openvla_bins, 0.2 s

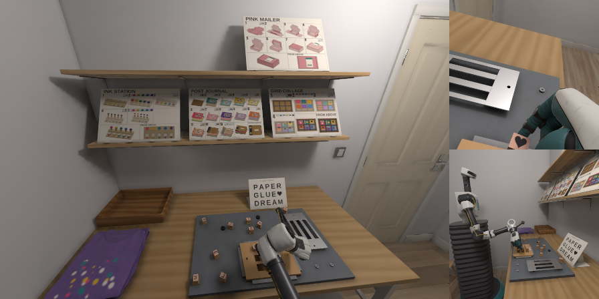R 303 435 665, 0 70 71, 100 5 -5, 6, tips 15 33 124, 15 62 125, 7 45 62, -10 42 56, -22 42 51. Base. Camera 757, 0 -93 -37

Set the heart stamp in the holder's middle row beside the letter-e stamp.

100 128 127 127 52 101 0 128 128 128 128 128 128 128 128 128 128 128 128 128 128 128 128 128 128
